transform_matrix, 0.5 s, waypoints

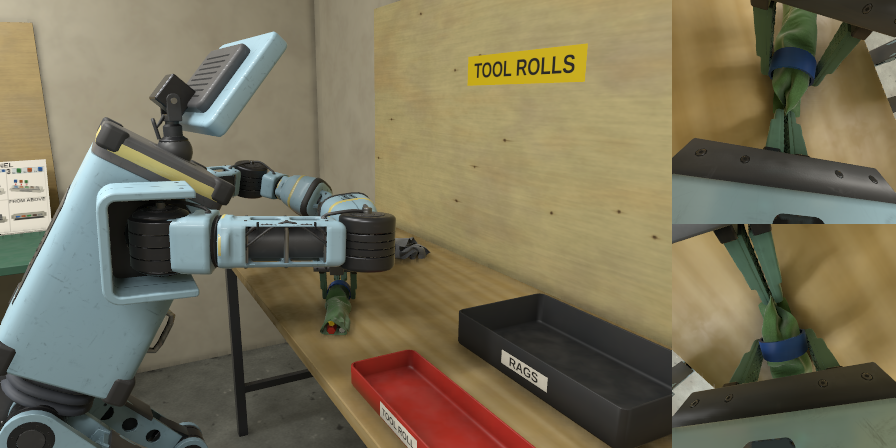R 484 -12 31, 10 20 -98, 89 -46 0, 57. L 513 48 23, -27 -51 -82, -89 46 0, 3. Base. Camera 11 -1136 501, 37 90 -24, 92 -39 -2
right matrix: 0.446 0.890 0.099 0.484 0.867 -0.457 0.198 -0.012 0.222 -0.003 -0.975 0.031; gripper: 0.057
left matrix: -0.376 -0.887 -0.269 0.513 -0.724 0.462 -0.512 0.048 0.578 0.002 -0.816 0.023; gripper: 0.003
base: 0.000 0.000 0.000

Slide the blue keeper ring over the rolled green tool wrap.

right matrix: 0.446 0.890 0.098 0.483 0.867 -0.456 0.199 -0.013 0.222 -0.003 -0.975 0.031; gripper: 0.052
left matrix: -0.377 -0.886 -0.269 0.517 -0.724 0.463 -0.511 0.054 0.578 0.002 -0.816 0.027; gripper: 0.004
